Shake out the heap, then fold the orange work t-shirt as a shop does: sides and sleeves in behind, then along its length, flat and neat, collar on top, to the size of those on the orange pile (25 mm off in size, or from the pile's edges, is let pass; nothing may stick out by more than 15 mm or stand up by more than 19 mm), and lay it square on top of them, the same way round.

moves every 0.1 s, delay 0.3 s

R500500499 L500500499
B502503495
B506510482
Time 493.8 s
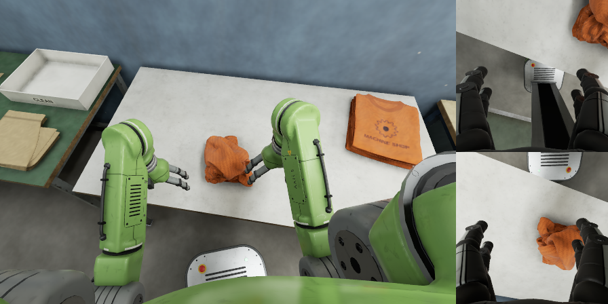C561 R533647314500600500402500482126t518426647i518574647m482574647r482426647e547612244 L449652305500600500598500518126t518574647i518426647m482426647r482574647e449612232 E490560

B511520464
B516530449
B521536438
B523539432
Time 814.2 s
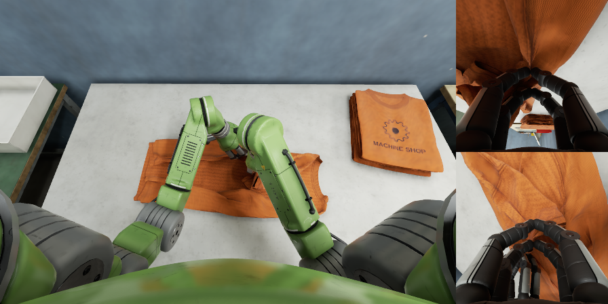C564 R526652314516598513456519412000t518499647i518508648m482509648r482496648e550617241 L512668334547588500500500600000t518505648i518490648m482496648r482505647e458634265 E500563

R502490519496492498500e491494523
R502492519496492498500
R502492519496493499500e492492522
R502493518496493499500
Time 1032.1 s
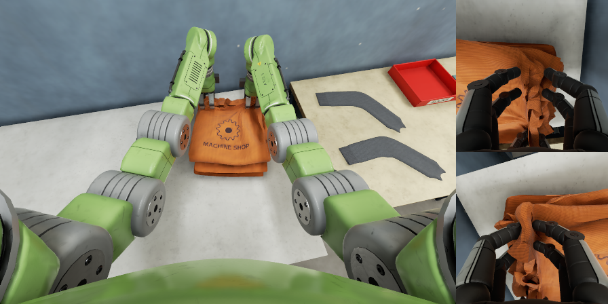C564 R523668387500600505501505400002t519489645i518508644m482508645r482491645e536607308 L479663386499600502499498600034t519525647i518475647m482476646r482525647e464601309 E500563

L500503497499500500500t500507500i500493500m500493500r500507500
L500504497t500508500i500491500m500491500r500509500
L500505498499500500500
L500507498
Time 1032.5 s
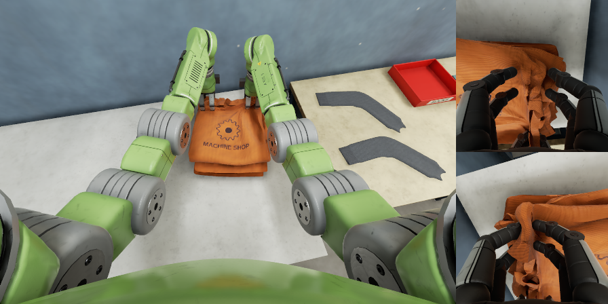C564 R523668387500600505501505400002t519489645i518508644m482508645r482491645e536607308 L480664386499600500499500600045t519531647i518470647m482470647r482530647e464600310 E500563

L500508498
L500508498
L500509498
L499508499t500498500i500502500m500502500r500498500
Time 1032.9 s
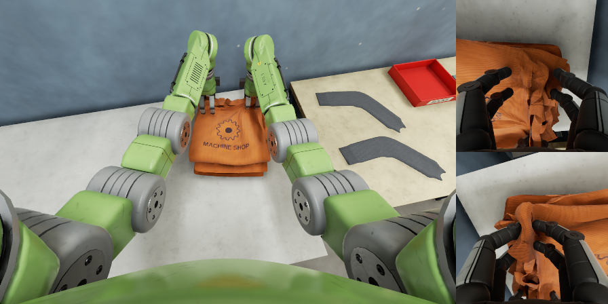C564 R523668387500600505501505400002t519489645i518508644m482508645r482491645e536607308 L480667385499600498499502600060t519538647i518462647m482462647r482538647e464600310 E500563

L499505499t500494499i500509499m500509499r500491499
L500501500t500487498i500518497m500518497r500482497
L500499501t500482496i500526494m500525494r500475494
L500499501t500483496i500523494m500522494r500478494
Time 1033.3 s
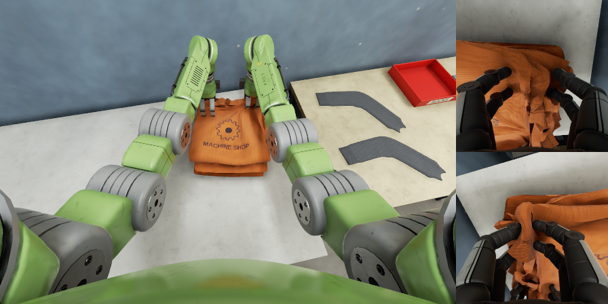C564 R523668387500600505501505400002t519489645i518508644m482508645r482491645e536607308 L480671386499600498499502600059t519537647i518462647m482462647r482537647e464601311 E500563

L499500501t500490499i500512498m500511498r500489498
L500499501i500503501m500502501r500497501
L500498501t500502502i500496503m500496503r500504503
L500499500t500506502i500492503m500492503r500508503
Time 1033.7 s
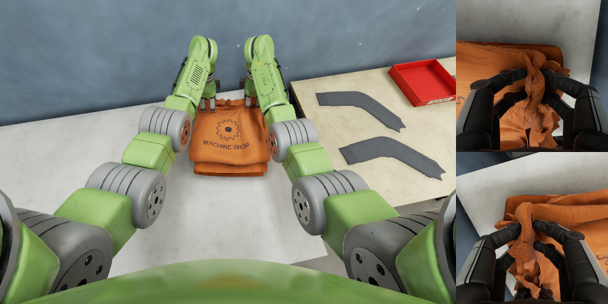C564 R523668387500600505501505400002t519489645i518508644m482508645r482491645e536607308 L480671386499600498499502600014t519517643i518487641m482488641r482513641e464600312 E500563

L499500500t500509502i500488503m500488503r500512503
L499499501t500505502i500492503m500492503r500508503
L500499501i500494502r500504501
L500499500
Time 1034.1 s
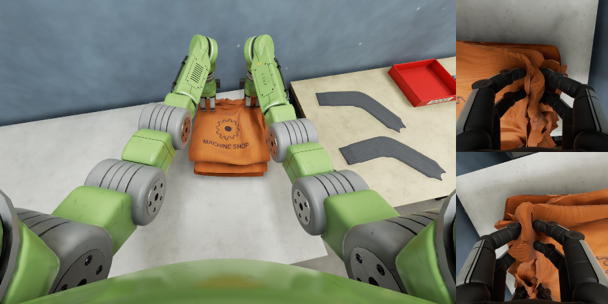C564 R523668387500600505501505400002t519489645i518508644m482508645r482491645e536607308 L480671387499600498499502600022t519520645i518482645m482482644r482518645e465599313 E500563

hold
hold
Li500499500
hold
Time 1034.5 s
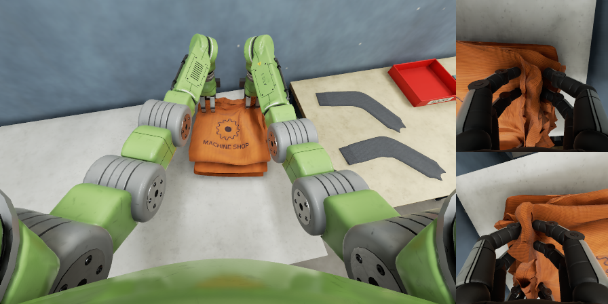C564 R523668387500600505501505400002t519489645i518508644m482508645r482491645e537607308 L480671388499600498499502600033t519524647i518475647m482476647r482523646e465598314 E500563

Lt500497500i500503500m500503500r500498501
L500499498501500500500t500494500i500506500m500506500r500496501
L500499498503500500500r500495500
L500498498504500500500t500494500i500506500m500506500r500494500
L499498497504500500500t500494500i500506500m500506500r500494500
L499498498504501500500t500494500i500506500m500506500r500494500
L500499498504501500500t500494499i500507499m500507499r500494499
L500499499503500500500t500494499i500507499m500507499r500494499
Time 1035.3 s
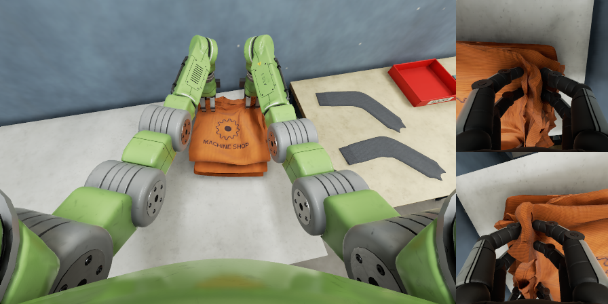C564 R523668387500600505501505400002t519489645i518508644m482508645r482491645e536607308 L480671388499600501499499600021t519517647i518480647m482481647r482519647e464601312 E500563

Lt500495500i500507499m500507499r500494500
Lt500495500i500507499
Lt500495500i500507499m500506500r500494500
Lt500493499i500508499m500507499r500492499
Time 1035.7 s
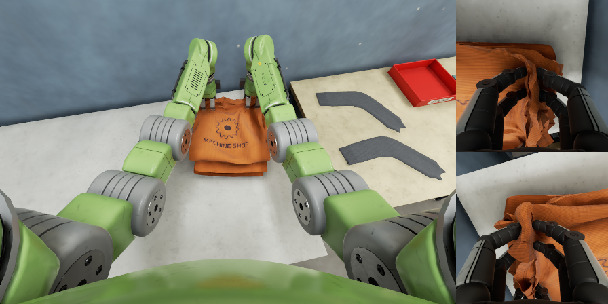C564 R523668388500600505501505400002t519489645i518508644m482508645r482491645e537607308 L480671388500600506499494600009t519510647i518486647m482487647r482513647e464605308 E500563

Lt500493499i500503498m500508498r500491498
Lt500497499i500506498m500505498r500495498
Lt500492496i500515494m500514494r500487494
Lt500486492i500524489m500522489r500478489
